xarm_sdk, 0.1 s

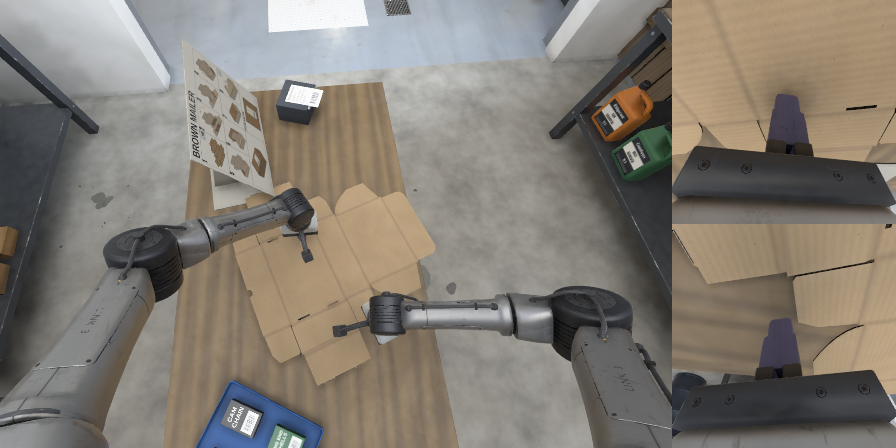R 283 -97 855, 0 0 -100, 88 48 0, 0. L 521 120 837, 0 0 -100, -14 99 0, 0. Base. Head 3 68. Camera 217 3 1668, 38 2 -93, 6 -100 0
right.set_servo_cartesian([283.5, -96.6, 854.6, -179.9, -0.1, 118.5])
right.set_gripper_position(0)
left.set_servo_cartesian([520.5, 119.6, 836.5, 180.0, 0.1, -171.7])
left.set_gripper_position(0)
base.move(0.0, 0.0, 0.0)
head.move(3.3, 67.8)

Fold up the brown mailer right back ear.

right.set_servo_cartesian([283.4, -96.6, 835.6, -180.1, 0.0, 118.4])
left.set_servo_cartesian([520.9, 119.6, 836.9, 180.0, 0.2, -171.7])
left.set_gripper_position(3)
base.move(-0.1, 0.0, 0.0)
